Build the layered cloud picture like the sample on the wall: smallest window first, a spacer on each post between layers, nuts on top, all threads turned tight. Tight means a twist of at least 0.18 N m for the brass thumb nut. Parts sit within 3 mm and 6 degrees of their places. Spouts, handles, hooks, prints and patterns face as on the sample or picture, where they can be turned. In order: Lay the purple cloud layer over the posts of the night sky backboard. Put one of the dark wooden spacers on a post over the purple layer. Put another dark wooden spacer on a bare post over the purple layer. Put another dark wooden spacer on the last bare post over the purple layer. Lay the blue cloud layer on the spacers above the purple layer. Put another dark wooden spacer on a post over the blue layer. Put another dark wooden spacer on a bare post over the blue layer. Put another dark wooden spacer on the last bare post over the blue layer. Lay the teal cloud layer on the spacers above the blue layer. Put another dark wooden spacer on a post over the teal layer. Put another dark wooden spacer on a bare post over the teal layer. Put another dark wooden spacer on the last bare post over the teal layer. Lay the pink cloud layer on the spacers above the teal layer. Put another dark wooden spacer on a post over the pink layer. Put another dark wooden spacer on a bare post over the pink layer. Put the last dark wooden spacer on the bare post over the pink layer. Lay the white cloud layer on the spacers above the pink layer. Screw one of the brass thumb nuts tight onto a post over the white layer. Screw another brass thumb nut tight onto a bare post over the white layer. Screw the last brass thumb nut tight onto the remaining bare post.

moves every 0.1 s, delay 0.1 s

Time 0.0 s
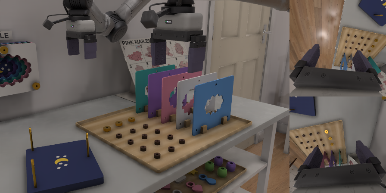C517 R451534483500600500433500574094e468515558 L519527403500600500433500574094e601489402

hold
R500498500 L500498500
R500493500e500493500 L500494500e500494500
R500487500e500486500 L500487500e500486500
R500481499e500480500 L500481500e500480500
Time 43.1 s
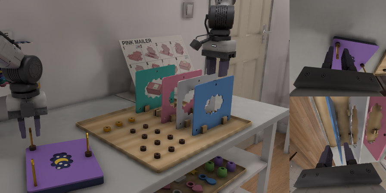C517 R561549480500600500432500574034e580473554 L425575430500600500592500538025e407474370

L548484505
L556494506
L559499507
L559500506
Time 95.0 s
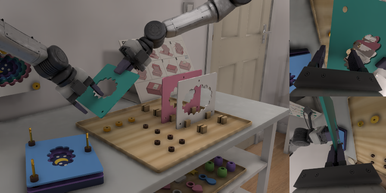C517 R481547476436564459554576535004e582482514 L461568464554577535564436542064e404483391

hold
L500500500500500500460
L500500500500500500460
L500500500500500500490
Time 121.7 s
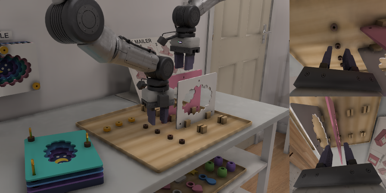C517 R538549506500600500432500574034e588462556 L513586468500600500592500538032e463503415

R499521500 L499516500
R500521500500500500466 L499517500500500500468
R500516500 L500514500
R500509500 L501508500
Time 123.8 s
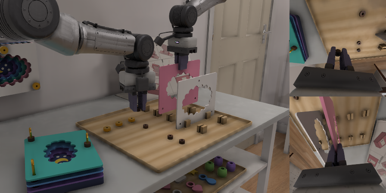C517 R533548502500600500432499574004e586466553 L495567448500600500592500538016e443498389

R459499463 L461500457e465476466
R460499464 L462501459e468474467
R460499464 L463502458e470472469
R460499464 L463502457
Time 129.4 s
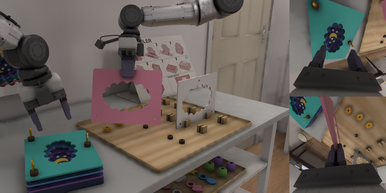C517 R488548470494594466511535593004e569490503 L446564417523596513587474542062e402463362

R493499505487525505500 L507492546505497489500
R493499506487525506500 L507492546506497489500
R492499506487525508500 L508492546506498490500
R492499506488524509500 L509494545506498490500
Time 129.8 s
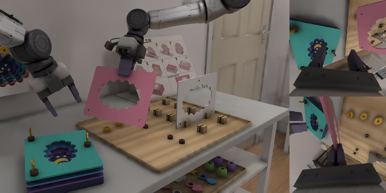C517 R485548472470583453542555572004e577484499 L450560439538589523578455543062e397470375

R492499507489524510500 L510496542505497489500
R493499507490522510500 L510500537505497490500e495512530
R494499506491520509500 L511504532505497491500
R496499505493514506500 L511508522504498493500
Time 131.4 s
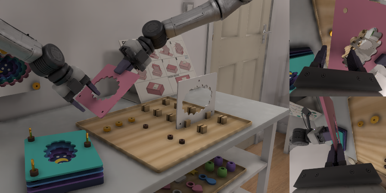C517 R481547476435564459554577535004e583479497 L460567463555576535564435541058e398481394

hold
hold
hold
L500500500500500500460
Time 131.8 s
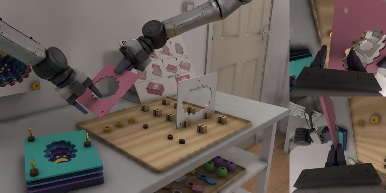C517 R481547476435564459554577535004e583479497 L461568464555576535565435541058e399482395

L500500500500500500460
L500500500500500500460
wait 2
L500500500500500500460
L500500501500500500460
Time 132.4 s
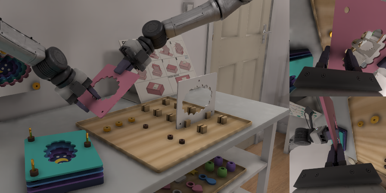C517 R481547476435564459554577535004e583479497 L461568464555576535565435541042e399482395

L500500501500500500490
L500500500500500500490
L500500500500500500490
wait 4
R500500500500500500513
hold
hold
hold
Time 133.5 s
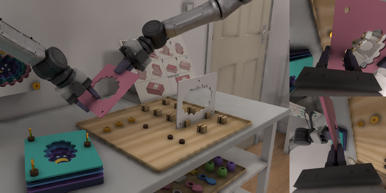C517 R481547476435564459554577535004e583479497 L461568464555576535565435541042e399482396

hold
hold
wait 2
R505495503500500500513
R511489506500499500517 L500499499
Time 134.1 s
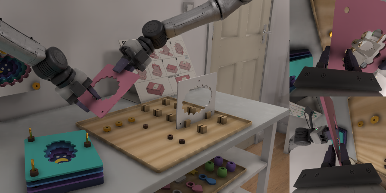C517 R481547476435564459554577535017e583479497 L461568464555576535565435541042e399482395

R520484510502497500500 L498498495498500503500
R526482512504494500500 L494497488496501506500
R530487510508487499500 L488495476494503511500
R531494507512480498500 L482494465492504515500
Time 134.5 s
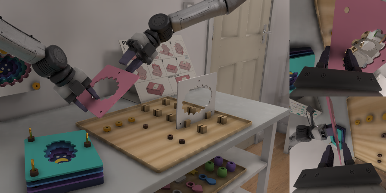C517 R488541480437566458553576539032e590474502 L460568462552579532567439542042e400481392

R531499504515475498500 L478494456491504516500
R533500504516473498500 L476496452491503515500
R534500505516472497500 L475497451492503514500e496479471
R534499505517472497500 L475499450493504513500
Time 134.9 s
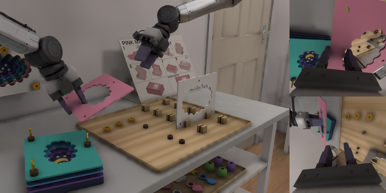C517 R503540483456577454533561572034e596468517 L450565442532593517582464544042e401473376

R534500505517472497500 L475500450494504513500
R534500506517473497500 L476502450494504513500
R534499507516472498500 L477505453494503513500
R534499507516472498500 L478508457494503513500
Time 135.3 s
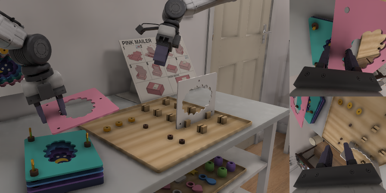C517 R516539485475588460506543590034e598464523 L441565424517598508589481542042e401466367

R535501508517472497500 L483512468495503511500
R536503507517473497500 L490514480496503508500e503503500
R537507508517473497500 L495515490
R538511510516473497500e502492516 L498513497
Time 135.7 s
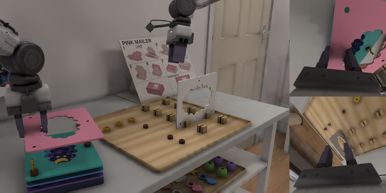C517 R532540488493597478464518592034e602457530 L434571409500600500592499539042e403465363

R536515509514476498500e500494517 L500507499500500500500
R532518510512480499500e500496510
R524516506509486499500e501497502
R517512504506491499500
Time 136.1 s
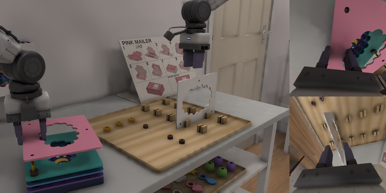C517 R546546492499600496437502577034e602455535 L434573409500600500592500539042e403466364

R508506502
hold
R500500500
hold
L500500500
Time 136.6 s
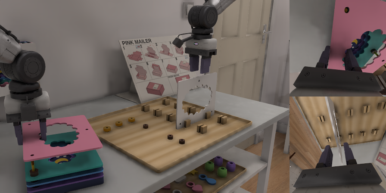C517 R550549493500600500433500574034e602455535 L434573409500600500592500539042e403466364

L500501500
L499503500500501499500
L499505500
L499505500
L501505500
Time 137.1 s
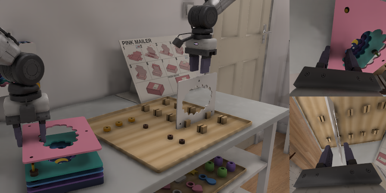C517 R549549493500600500433500574034e602455535 L433575409501600500593499538042e403466365

L501505500
L500504500
hold
hold
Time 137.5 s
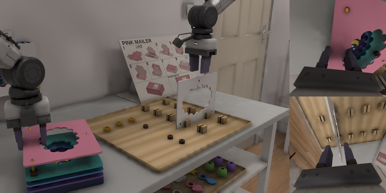C517 R550549493500600500433500574034e602455535 L433577409501600500593499538042e404467365

hold
L500503500
L500507500
L500510500
L500511500500500500511
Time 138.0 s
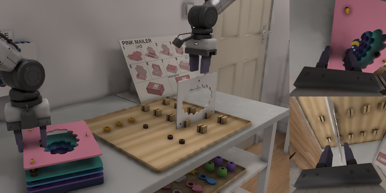C517 R549549493500600500433500574034e602455535 L433579409501600500593499538042e404468366

L500508500
L500505500
L500502500
hold
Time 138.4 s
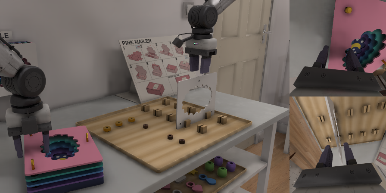C517 R550549493500600500433500574034e602455535 L433582409501600500593499538053e405470367

hold
hold
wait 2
L500492500
L500482500500500500479
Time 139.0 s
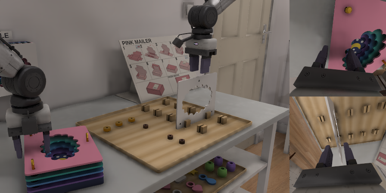C517 R550549493500600500433500574034e602455535 L434582409501600500593499538053e405471367

L504471504
L510466511
L523476524e500505504
L534490534e508523517
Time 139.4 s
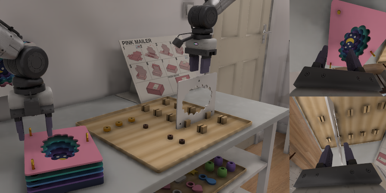C517 R549549493500600500433500574034e602455535 L436570412501600500593499538050e404466364

L542498542e516533525
L543499541e520534527
L542500541e522534529
L541500541e524533531
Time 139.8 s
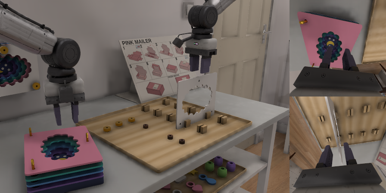C517 R550549493500600500433500574034e602455535 L453568428501600500593499538032e409477372

L541502541e527532533
L540505540500500501500e529530535
L540510540e532528537
L540514539e534525539
